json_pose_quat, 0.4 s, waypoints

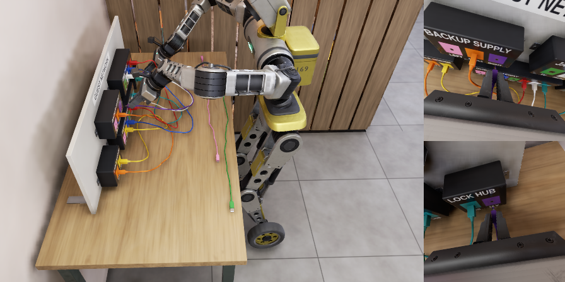R 528 -318 62, 70 -7 -71, -10 -100 0, 11. L 567 80 188, 70 -7 -71, -10 -99 0, 11. Base. Camera 403 1137 1039, -9 -69 -72, -99 13 0
{"right": {"position": [0.528, -0.318, 0.062], "rotation": [0.020, 0.924, -0.044, 0.379], "gripper": 0.011}, "left": {"position": [0.567, 0.080, 0.188], "rotation": [0.018, 0.923, -0.047, 0.382], "gripper": 0.011}, "base": [0.000, 0.000, 0.000]}

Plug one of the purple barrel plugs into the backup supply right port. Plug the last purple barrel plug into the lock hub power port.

{"right": {"position": [0.533, -0.319, 0.062], "gripper": 0.000}, "left": {"gripper": 0.000}}
